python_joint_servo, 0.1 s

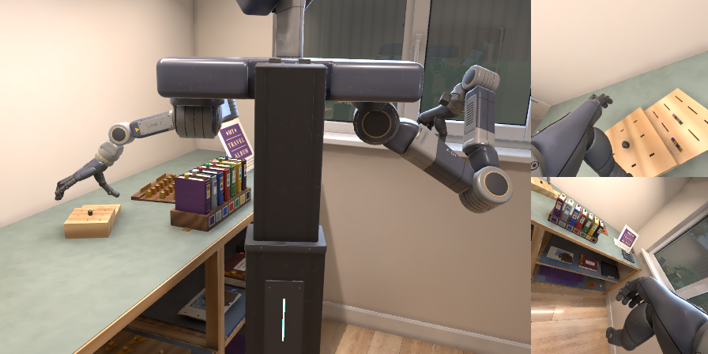R joints 99 63 -42 107 99 -105 -37, 324 -415 290, 14 0 -99, 78 62 11, 50, tips 15 14 124, 21 79 125, 4 79 125, -13 80 122, -27 82 109. L joints -1 85 106 91 -93 -37 12, 351 591 94, -1 0 -100, 15 -99 0, 96, tips 15 36 107, 21 -130 107, 4 -130 108, -13 -131 104, -31 -125 83. Torso joints 631. Base. Camera -1082 28 590, 96 2 -28, 2 -100 2
right.servo_j([1.726, 1.097, -0.735, 1.860, 1.730, -1.827, -0.643])
right.gripper.move(0.050)
right.move_thumb(0.015, 0.014, 0.124)
right.move_index(0.021, 0.079, 0.125)
right.move_middle(0.004, 0.079, 0.125)
right.move_ring(-0.013, 0.080, 0.122)
right.move_little(-0.027, 0.082, 0.109)
left.servo_j([-0.011, 1.489, 1.851, 1.581, -1.616, -0.651, 0.208])
left.gripper.move(0.096)
left.move_thumb(0.015, 0.036, 0.107)
left.move_index(0.021, -0.130, 0.107)
left.move_middle(0.004, -0.130, 0.108)
left.move_ring(-0.013, -0.131, 0.104)
left.move_little(-0.031, -0.125, 0.083)
torso.move(0.631)
base.move(0.000, 0.000, 0.000)

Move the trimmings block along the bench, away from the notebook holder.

right.servo_j([1.725, 1.097, -0.735, 1.859, 1.730, -1.827, -0.644])
right.move_index(0.021, 0.080, 0.125)
left.servo_j([-0.011, 1.490, 1.851, 1.583, -1.614, -0.651, 0.206])
left.move_thumb(0.015, 0.036, 0.106)
left.move_middle(0.004, -0.131, 0.108)
left.move_ring(-0.012, -0.130, 0.104)
left.move_little(-0.030, -0.125, 0.083)
base.move(0.000, 0.001, -0.007)
